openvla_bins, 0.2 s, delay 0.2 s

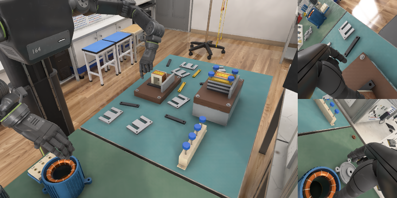R -255 131 575, 3 81 58, 98 7 -16, 81, tips 13 -10 103, 18 89 104, 3 90 105, -11 90 102, -24 88 86. L -9 -131 1053, 14 77 62, 53 -59 61, 48, tips 13 2 104, 13 -82 105, 5 -36 62, -8 -33 55, -18 -32 51. Base. Camera 617, -3 -81 -58

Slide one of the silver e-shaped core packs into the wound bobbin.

128 128 128 128 128 128 255 128 128 128 128 128 128 128 128 128 128 128 128 128 128 128 126 147 112 128 128 136 136 128 128 128 128 128 128 128 129 128 128 128 128 128 128 128 128 128 128
